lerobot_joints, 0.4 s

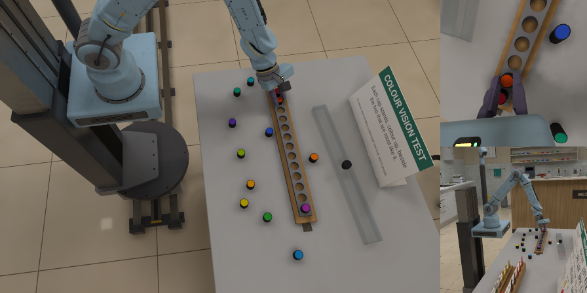R joints 6 38 -3 120 -96 26 -52, 548 -156 37, 29 -46 -84, -85 -53 0, 21. Torso joints 523. Base. Camera 320 -659 837, 4 42 -91, 99 -13 -2
{"j1.pos": 6.5, "j2.pos": 37.6, "j3.pos": -3.1, "j4.pos": 119.8, "j5.pos": -96.4, "j6.pos": 25.6, "j7.pos": -51.5, "grip.pos": 30, "t1.pos": 523.4, "forward.pos": 0.0, "left.pos": 0.0, "turn_left.pos": 0.0}

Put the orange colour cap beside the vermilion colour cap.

{"j1.pos": 6.4, "j2.pos": 37.6, "j3.pos": -3.2, "j4.pos": 119.9, "j5.pos": -96.8, "j6.pos": 25.7, "j7.pos": -51.4, "grip.pos": 47, "t1.pos": 523.3, "forward.pos": 0.0, "left.pos": 0.2, "turn_left.pos": 0.0}
